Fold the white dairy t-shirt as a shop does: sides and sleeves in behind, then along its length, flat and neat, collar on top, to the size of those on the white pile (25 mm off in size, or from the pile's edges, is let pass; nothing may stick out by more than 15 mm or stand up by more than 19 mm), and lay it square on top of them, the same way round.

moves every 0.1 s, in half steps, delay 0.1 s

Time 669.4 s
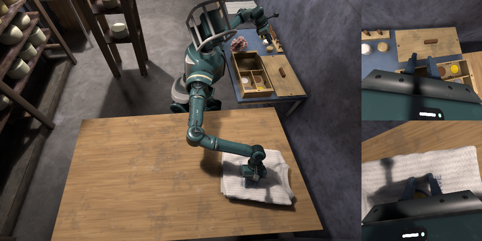C558 R588753300498585448400500505033e518702350 L650694517562576483473500404027e616692590

R498464499500500500490
R500440500500500500490
R500428500500500500483
R500452500e506488501
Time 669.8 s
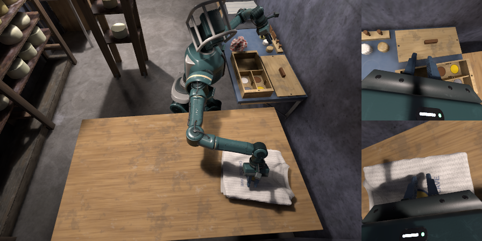C558 R587743300498585448400500504023e518701350 L650694517562576483473500404027e616692590

R500484500e504492502
Re500498500
hold
hold
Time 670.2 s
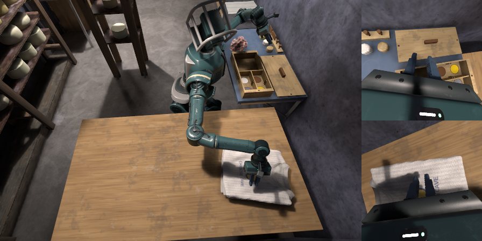C558 R588739300498585448400500505015e518700350 L650694517562576483473500404027e615692590

hold
R503496504498492499500
R505492509498484499500
R506488512496480498500
R508488511496478498500
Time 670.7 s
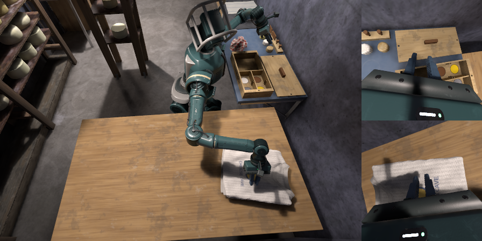C558 R588738300501585447400500499015e517701350 L650694517562576483473500404027e616692590

R508488511496476498500
R507488512497474496500
R509486513497474496500
R508484515496472498500
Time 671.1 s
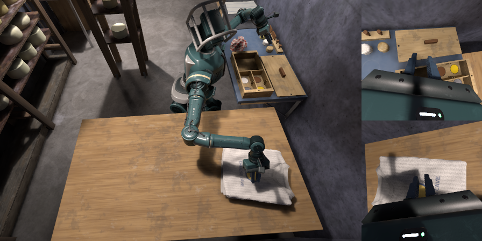C558 R590736303512583446402502481015e512702351 L650694517562576483473500404027e616692590

R508484515496470498500
R508484515497468496500
R510484516495468496500
R512484517495468497500
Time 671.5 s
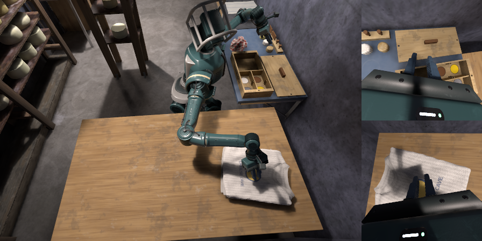C558 R592732306526582448409503459015e507704352 L650694517562576483473500404027e616692590

R510484516495468497500
R510482516497466496500e486514507
R510482516497466496500e486516507
R512482517495466496500
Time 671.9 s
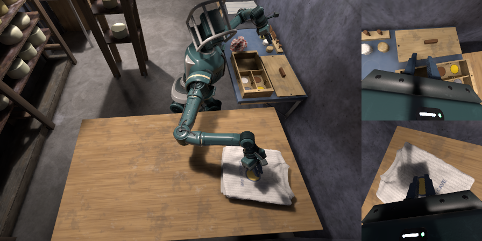C558 R594729310540579454422503438015e503706354 L650694517562576483473500404027e616692590

R509484518495468497500
R509484518496470498500
R510484516497470496500
R509484513497470496500
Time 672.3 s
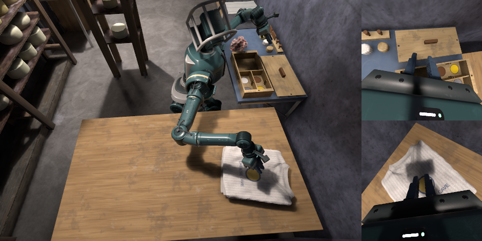C558 R596725314552577463439502420015e501708354 L650694517562576483473500404027e616692590

R507486512496472498500
R509486513496474498500
R507488512497476496500
R507488512497478496500
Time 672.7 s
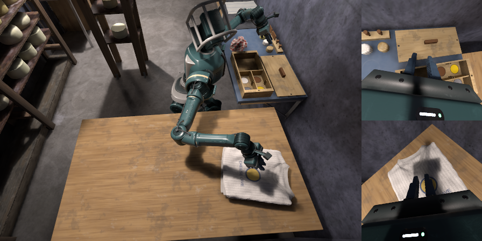C558 R598722317561575473458501409015e500708355 L650694517562576483473500404027e616692590

R506490510496478498500
R506492510498482499500
R504494506498490499500
hold
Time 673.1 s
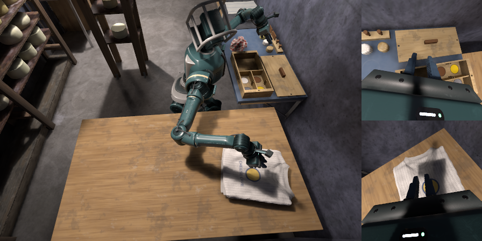C558 R600719319566573482473500404015e500708355 L650694517562576483473500404027e616692590

hold
hold
R477502498
R453502496e473528514
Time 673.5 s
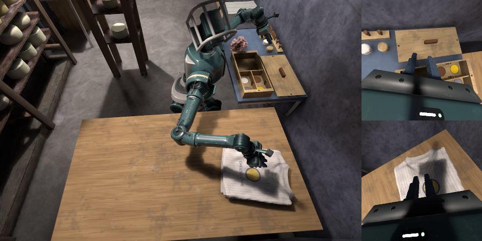C558 R600719319566573482474499403015e500708355 L650694517562576483473500404027e616692590

R439500493
R436500494
R439500493
R447500495
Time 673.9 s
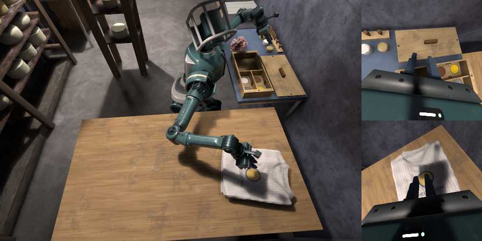C558 R586719318566573482474499403015e494714358 L650694517562576483473500404027e615692590

R470502497
hold
R500500500
hold
R496500500
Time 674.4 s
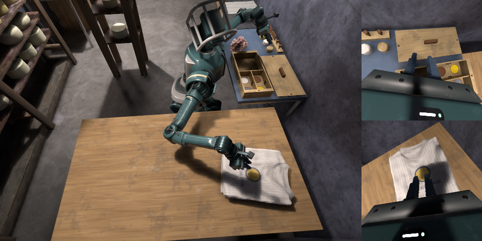C558 R581719318566573482474500403015e490717361 L650694517562576483473500404027e615692590

R478502499
R457502497
R441502499e477526520
R436504499e475530524
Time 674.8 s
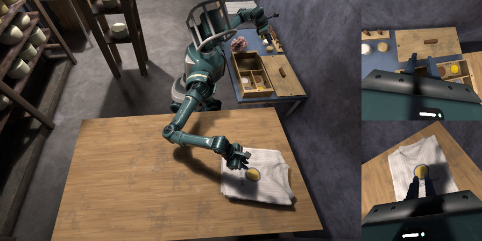C558 R576719317566573482474499403015e488718363 L650694517562576483473500404027e615692590

R439504498e478524523
R450504498
R470504499
hold
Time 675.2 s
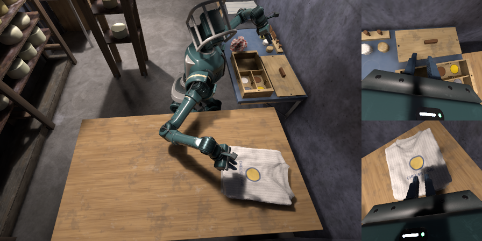C558 R563720317566573482474500403015e483724368 L650694517562576483472500404027e616692590

R500500500
hold
R497500501
R478502500
R454502503
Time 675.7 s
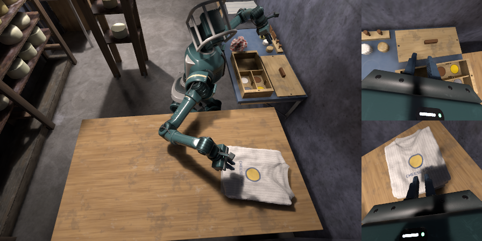C558 R562720317566573482474500403015e482724368 L650694517562576483473500404027e616692590

R437504503e482520525
R430504502e484522524
R436506501
R446504501
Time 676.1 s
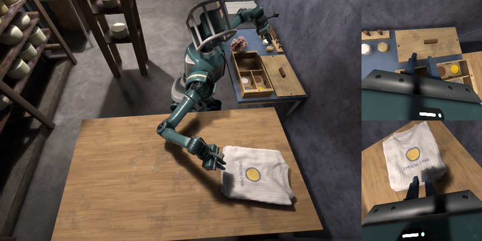C558 R550721318566573482474500403015e478728373 L650694517562576483473500404027e615692590

R469502501
hold
hold
hold
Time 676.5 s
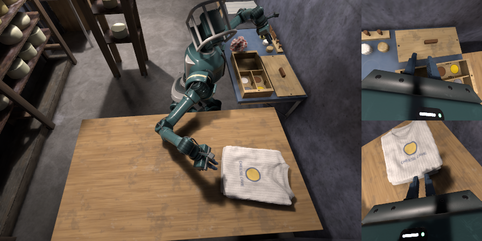C558 R542722318566573482474500403015e476729376 L650694517562576483473500404027e616692590

R500500500
R504502500
R532508493503502504500
R560514484505506509500
R573518481506508512500e530472461
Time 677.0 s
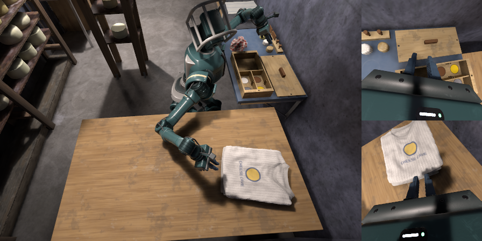C558 R545722317565574482474500404015e476728375 L650694517562576483473500404027e616692590

R576518480504508511500e535472459
R576516480504508511500e537468460
R575518482504508511500e539462461
R573518481504508511500e542462462
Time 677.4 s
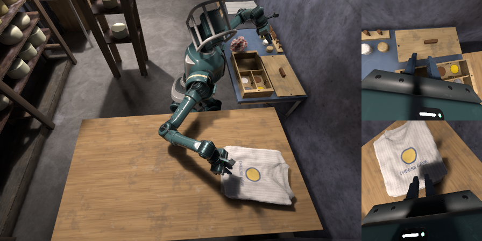C558 R561726313557580482468501405015e483721366 L650694517562576483473500404027e616692590

R573518481504508511500e546462464
R575516482504508511500e552462465
R575518482504508511500
R573516481504506511500
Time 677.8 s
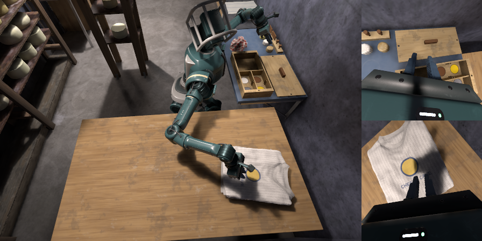C558 R577730309549585481462502407015e494713358 L650694517562576483473500404027e616692590

R573518481504506511500
R575518482504508511500
R575518482504508511500
R575516482503508508500
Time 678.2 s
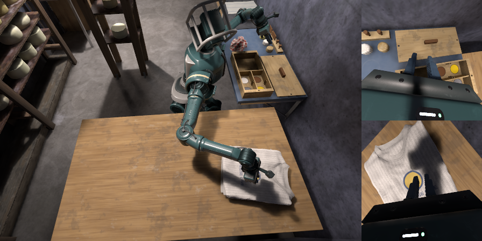C558 R594734305541590482457501410015e509703352 L650694517562576483473500404027e615692590

R575518482503508508500
R575518482504508511500
R573518481504506511500
R567528474502504505500
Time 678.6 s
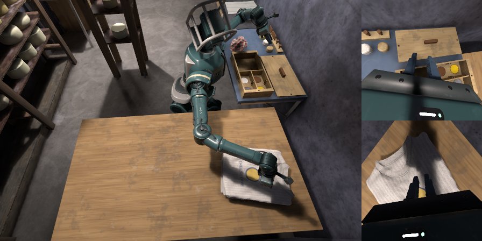C558 R610738300533593483452500412015e530696350 L650694517562576483473500404027e615692590

R559538468
R535526477
R511508492
hold
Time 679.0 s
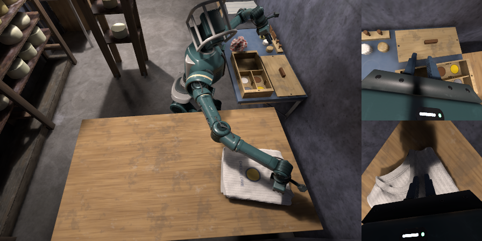C558 R622745295530594483450500413015e548695352 L650694517562576483473500404027e615692590

hold
R500514500
R500528500
R500536500e501506498
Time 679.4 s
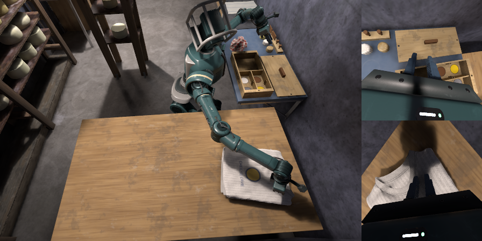C558 R622746295530594483450500413015e548696352 L650694517562576483473500404027e615692590

R500534500
R500522500
R500514500
R500510500
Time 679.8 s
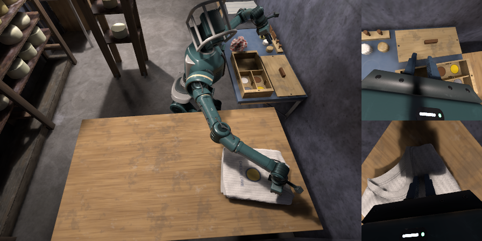C558 R622752295530594483450500413015e548697352 L650694517562576483473500404027e616692590

R500510500
hold
hold
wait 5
R498490499
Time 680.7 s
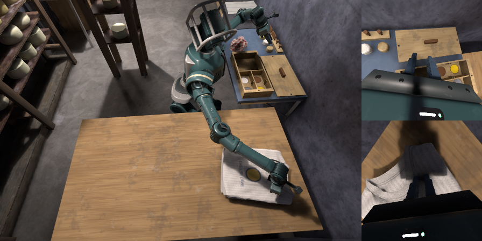C558 R622753295530594483450500413015e548698352 L650694517562576482473500404027e616692590

R498468499
R500442500
R502428501
R500452500
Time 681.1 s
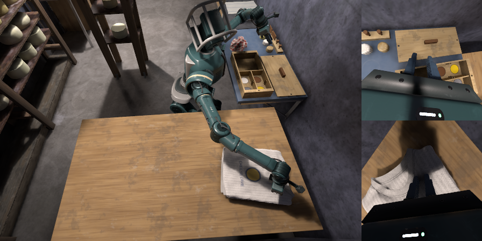C558 R622746295530594483450500413015e548696352 L650694517562576483473500404027e616692590

R498484499
hold
R500500500
hold
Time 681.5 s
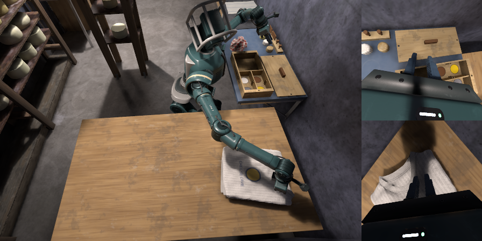C558 R622740295530594483450500413015e548693352 L650694517562576483473500404027e616692590

R499498502
R487488514498496495500
R473474529495490487500
R461464539493488481500
R456458546492486481500
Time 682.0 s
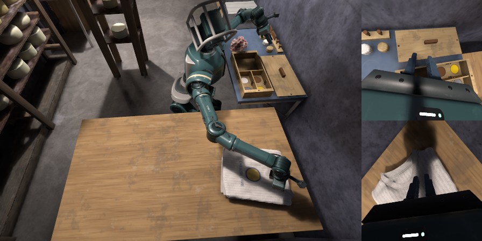C558 R619737298535592482453501412015e539694351 L650694517562576483472500404027e616692590

R454456551491484478500
R453454553491482476500
R454454551491484478500
R457458548492484479500
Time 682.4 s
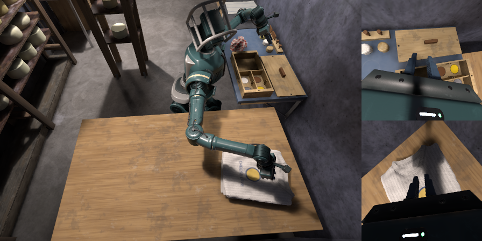C558 R609728309552583481464501407015e515700350 L650694517562576483472500404027e616692590

R462464544493486481500
R468470536493488486500
R482484520497492492500
R495496506
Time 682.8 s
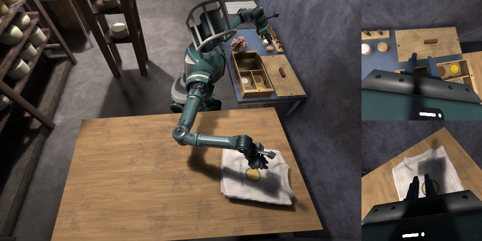C558 R601720318565574482473499404015e501707354 L650694517562576483473500404027e616692590

hold
hold
R478500496e488514506
R454500494e474524512
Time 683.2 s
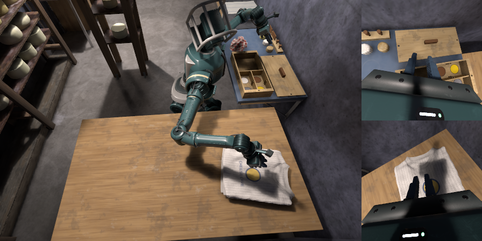C558 R600719319566573483475500403015e500708355 L650694517562576483473500404027e616692590

R439500493e467530518
R436500494
R438502495
R447502495
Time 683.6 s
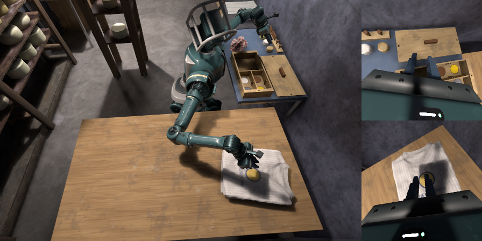C558 R588719318566573483475500403015e494714358 L650694517562576482472500404027e616692590

R470500497
hold
R500500500
hold
